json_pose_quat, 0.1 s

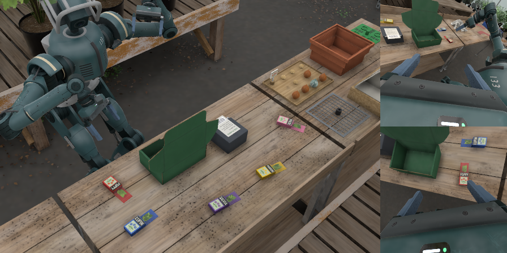R 445 -291 231, 53 7 -84, 11 -99 -1, 110. L 281 192 341, 46 -78 -44, -82 -56 13, 110. Base. Camera 1283 -1077 1382, -36 60 -72, 84 53 2
{"right": {"position": [0.445, -0.291, 0.231], "rotation": [0.020, -0.959, -0.051, -0.278], "gripper": 0.110}, "left": {"position": [0.281, 0.192, 0.341], "rotation": [0.296, 0.764, -0.366, 0.441], "gripper": 0.110}, "base": [0.000, 0.000, 0.000]}

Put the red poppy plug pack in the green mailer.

{"right": {"position": [0.446, -0.291, 0.230], "rotation": [0.020, -0.959, -0.051, -0.277]}, "left": {"position": [0.283, 0.192, 0.341], "rotation": [0.297, 0.764, -0.367, 0.440]}, "base": [0.048, 0.007, -0.074]}
